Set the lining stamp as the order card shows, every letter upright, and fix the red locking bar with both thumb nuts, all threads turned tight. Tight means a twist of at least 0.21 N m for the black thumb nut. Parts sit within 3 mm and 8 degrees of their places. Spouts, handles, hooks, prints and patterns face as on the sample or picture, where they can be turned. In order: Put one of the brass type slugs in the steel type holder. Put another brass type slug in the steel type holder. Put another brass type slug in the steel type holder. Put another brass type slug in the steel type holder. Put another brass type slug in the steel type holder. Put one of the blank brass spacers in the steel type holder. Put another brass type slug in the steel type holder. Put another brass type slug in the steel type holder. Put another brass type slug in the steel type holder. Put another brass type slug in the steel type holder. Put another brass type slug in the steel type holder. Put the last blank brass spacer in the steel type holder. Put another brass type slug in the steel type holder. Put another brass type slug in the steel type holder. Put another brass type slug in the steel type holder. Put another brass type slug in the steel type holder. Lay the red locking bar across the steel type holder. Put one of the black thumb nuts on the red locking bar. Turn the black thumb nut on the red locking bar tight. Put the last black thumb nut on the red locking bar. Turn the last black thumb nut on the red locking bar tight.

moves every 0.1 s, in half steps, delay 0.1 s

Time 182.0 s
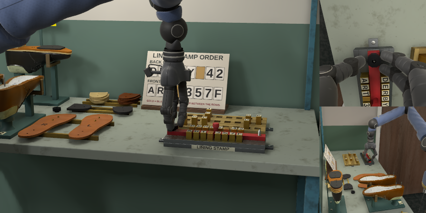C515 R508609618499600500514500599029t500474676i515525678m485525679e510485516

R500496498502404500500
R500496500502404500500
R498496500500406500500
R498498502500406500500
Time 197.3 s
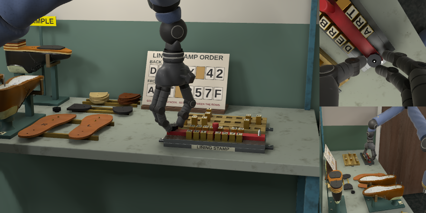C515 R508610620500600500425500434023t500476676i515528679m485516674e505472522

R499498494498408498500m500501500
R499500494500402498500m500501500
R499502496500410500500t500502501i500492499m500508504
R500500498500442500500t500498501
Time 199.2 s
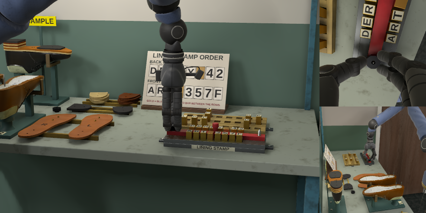C515 R508610619500600500486500401019t500477676i515517678m485519677e503468525

R498496498500530500500t500519493i500484494m500486495
R498496498500530498500t500521491i500482493m500484494
R498496500500530498500t500523490i500482492m500482493
R498496500500530500500t500524489i500482492m500481492
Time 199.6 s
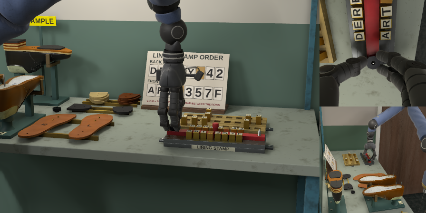C515 R509610619501600500464500407016t500479676i515515677m485519677e504469524

R496496499500530500500i500482492
R496496499500530500500
R496496499500528500500
R498496500500498500500
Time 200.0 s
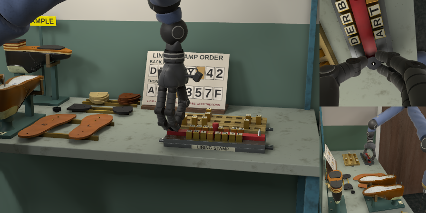C515 R509611619500600499445500416015t500479675i515514677m485519677e504471523

hold
R496496499
hold
hold
R496496499500508500500
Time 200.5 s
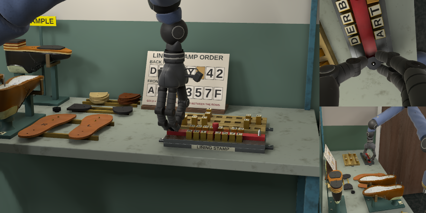C515 R509611619500600499450499413015t500479675i515514677m485519677e504471524

R496496499500512500500
Rt500523490i500484493m500480492
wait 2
Rt500512496i500492497m500489497
Rt500500499i500499500m500499500
Rt500499500i500501500m500501500
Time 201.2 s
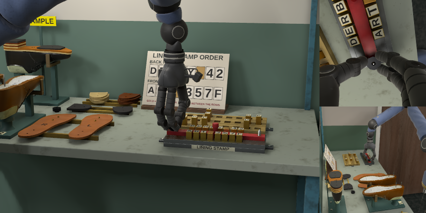C515 R509610619500600499446499416018t500477676i515514677m485521678e504471524

Rt500498500i500503500m500502500
R496494499t500498500i500503500m500503500
R498490500t500501500i500500499m500500499
R498470500501504506500t500494500i500510500m500505500
R493450505501508513500t500495500i500512500
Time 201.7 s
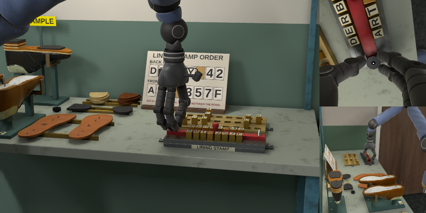C515 R509609619499600499446499416022t500476676i515518677m485522677e504470523

R468448524501524515500t500495501m500505501
R440460546498542516500i500505501
R425478559496548518500
R420492564494550517500m500501500
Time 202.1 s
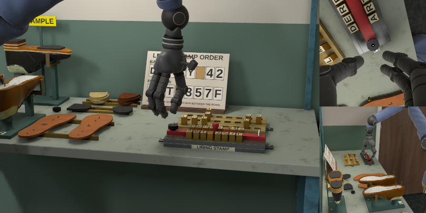C515 R500599627488599501428492431035t500471677i515529678m485527678e506474524

R420498564492550517500
R418498564492548517500
R418498564492548517500
R419498562490548518500e531568554
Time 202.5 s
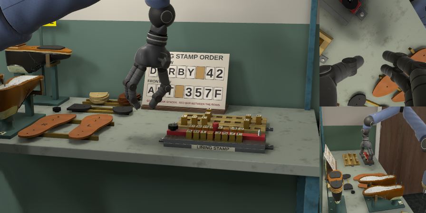C515 R483599641477597502410479462035t500470677i515529678m485528678e514488535

R428498558488542518500
R435498553488538516500
R438498548491536514500
R443498545491534512500e501506539
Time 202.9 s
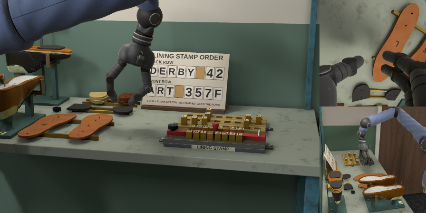C515 R467599654466594502406466495035t500471677i515529678m485528678e519498547

R445496543489532512500e488468544
R442496547489532512500e479448549
R435496551487536513500e473444555
R430496556484540517500e476460560
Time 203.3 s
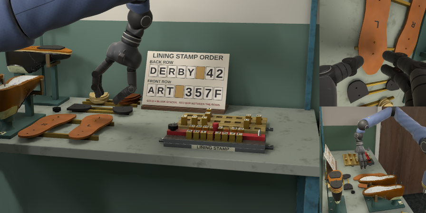C515 R455600665459591503411460522035t500471677i515528678m485528678e514486560

R425498561482544518500e479474565
R422498563480544518500e490502563
R424498563480542518500e497522561
R425498561480542518500
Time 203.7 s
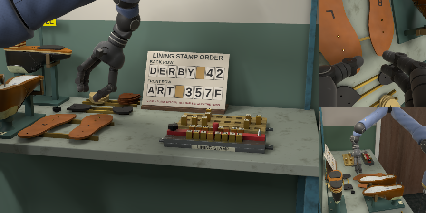C515 R438600679449586503429456555035t500471677i515528678m485528678e510483576

R420496562477542511500
R418496564474542505500
R416502565475544503500
R422512563475544503500
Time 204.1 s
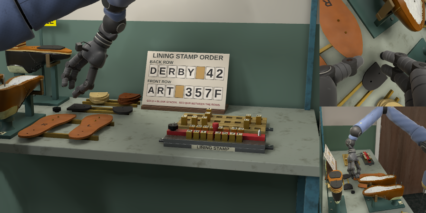C515 R421600693445583503454466582035t500471677i515528678m485528678e504483594

R438534550475540503500
R455550535479534503500
R478548518489524502500
R495536503496512501500
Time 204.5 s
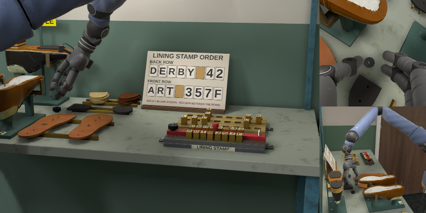C515 R409608704444583503479482596035t500471677i515528678m485528678e500488607

R499516496
hold
hold
hold
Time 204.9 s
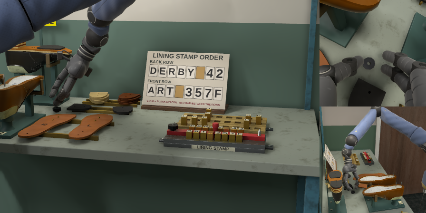C515 R409612704444583504482483597035t500471677i515528678m485528678e500489608

R498498500
R497502497
R495506495
R493506494
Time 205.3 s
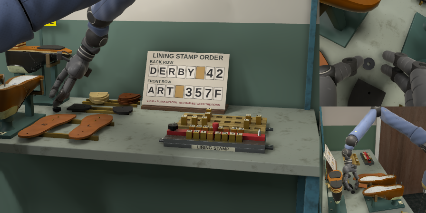C515 R408613703444583504482483597035t500471677i515528678m485528678e500489608

R493506494
R493506494t500503500i500497500m500497500
R495508495t500505499i500496499m500497499
R497508497t500502500i500497500m500498500
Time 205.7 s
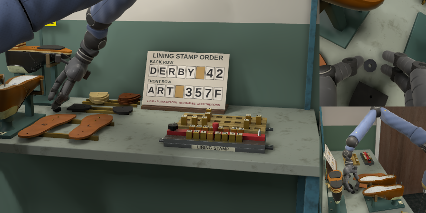C515 R407615703444583504482483597031t500473677i515527678m485526678e500490609

R498508498i500499500
R498508500
R498508500
R498508500
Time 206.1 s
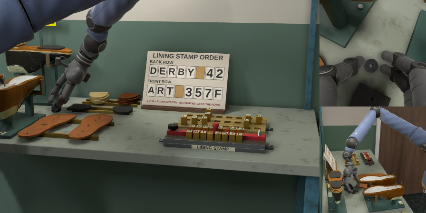C515 R407618703444583504482483597030t500473677i515525678m485526678e500491610

R498508498
R498496498
hold
hold
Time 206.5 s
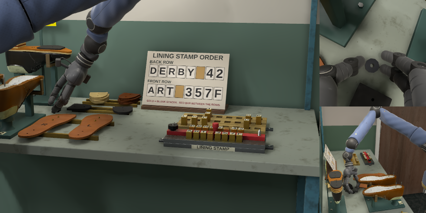C515 R407618703444583504482483597030t500473677i515525678m485526678e500491610

hold
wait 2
R499496494t500502500i500498500m500499500
R501496488t500505500i500495500m500495500
Ri500495500
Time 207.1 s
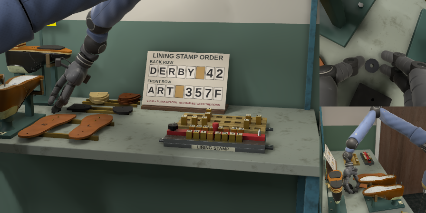C515 R407618702444583504482483597029t500474677i515525678m485526678e501491609

Rt500505500i500495500m500495500
Rt500500499i500495500m500501500
Ri500495500m500501500
Rt500499500i500495500
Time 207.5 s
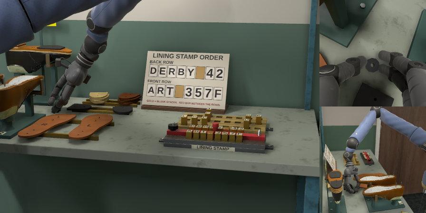C515 R407618701444583504482483597022t500477677i515519678m485524678e501491609

Ri500495500
Ri500495500
Ri500495500
Ri500495500
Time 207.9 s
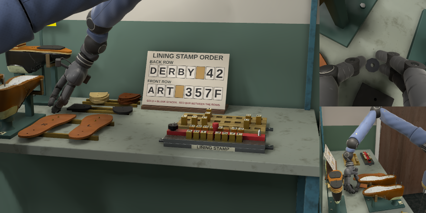C515 R407618701444583504482483597020t500476677i515513678m485524678e501491609

Ri500494500
Rt500504499i500498499m500497499
Rt500509497i500496497m500493498
Rt500513495i500494496m500489497
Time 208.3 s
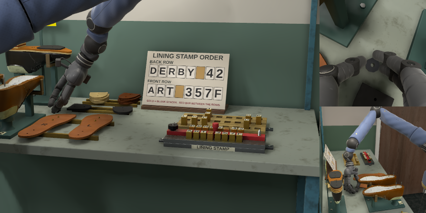C515 R407618701444583504482483597016t500477677i515508678m485524678e501491609

Rt500512496i500494497
Rt500510497m500489497
Rt500508497m500488496
Rm500486496
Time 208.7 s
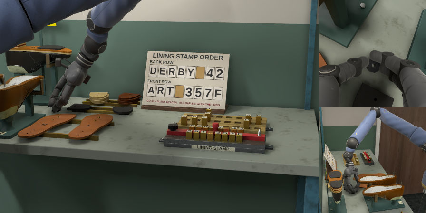C515 R407618701444583504482483597010t500481676i515502674m485524679e501491609

Rt500508497i500499500
hold
R498492498
R498484498
R498462498
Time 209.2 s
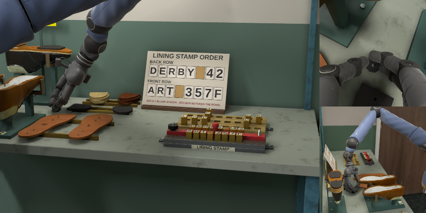C515 R407617701444583504482483597009t500481676i515501674m485524679e501491609

R501440496500498500500
R520422486500494500500
R543420473500490500500
R567444458500488500500
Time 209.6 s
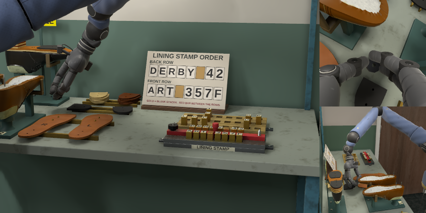C515 R412602698444583502479483596009t500481676i515501674m485524679e503485599

R583474449500488500500
R592492445498486500500
R595496443498486498500
R595498443498486498500
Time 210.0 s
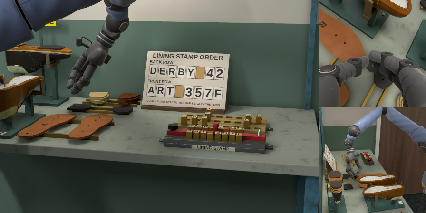C515 R432599686443582498470482594009t500481676i515501674m485524679e509486584

R593498441498488498500
R595498441498488498500
R595498443498486498500
R595498443498486498500
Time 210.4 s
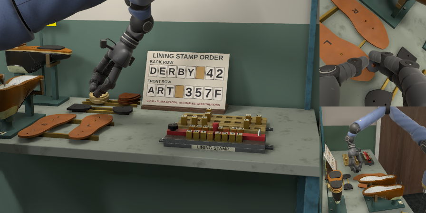C515 R453599674444582493461482590009t500481676i515501674m485524679e511485572

R593496443498486498500
R593496441498486498500
R595498443498486498500
R595498443498488498500
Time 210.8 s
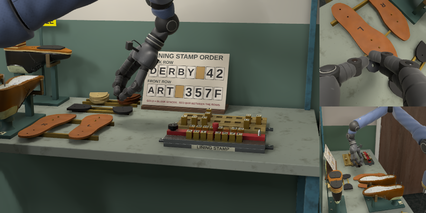C515 R473599661445582488453481586009t500481676i515501674m485524679e510480565

R595496441497488497500
R595496441498486498500
R597496442498486498500t500507498m500486495
R595498441498486498500
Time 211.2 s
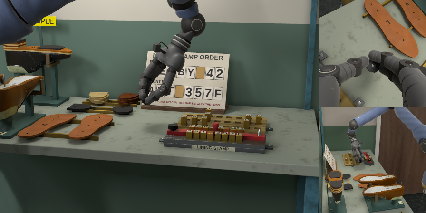C515 R494599648446582483446482582009t500481676i515501674m485524679e506472565

R595496441498486498500e464456549
R595496443498486498500
R593496443498486498500
R593498441498486498500
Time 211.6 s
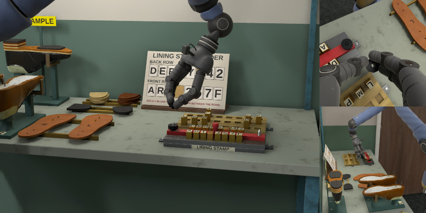C515 R515599636448582477438482576010t500480676i515501674m485523678e499463573

R595496441498486498500
R595496443498486498500
R593496443499488496500
R593496441499488496500
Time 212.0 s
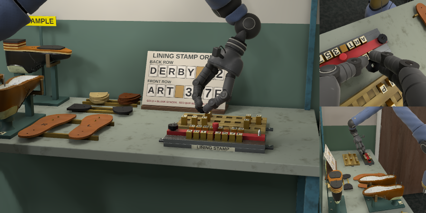C515 R536599623451583473431482571010t500480676i515501674m485523678e495462584

R591496441498486498500
R593496443498486498500
R593498443500486498500
R586502445500488498500
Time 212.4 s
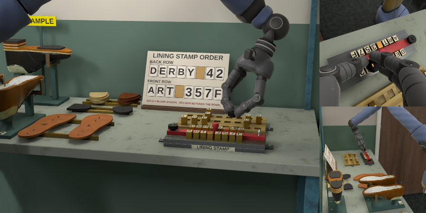C515 R556599611453583468425482564010t500480676i515501674m485523678e494467596

R574508451498488498500
R551516466
R527520481498494498500
R508512490
